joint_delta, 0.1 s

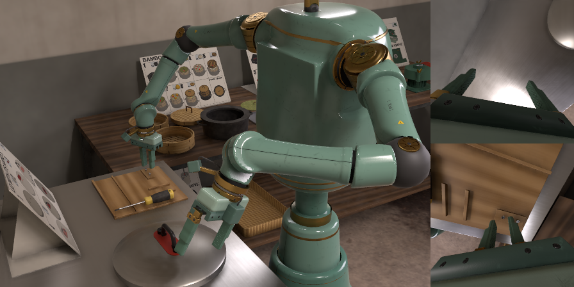R joints 72 71 -122 79 -100 45 -31, 333 -531 64, 1 -1 -100, 49 -87 1, 26. L joints 58 62 -60 106 -144 83 -51, 521 326 299, 47 -8 -88, -84 -37 -41, 110. Torso joints 473. Base. Camera 874 1126 913, -40 -82 -41, -89 46 -3

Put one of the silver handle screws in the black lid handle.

R491494502493506493499503 B500500500
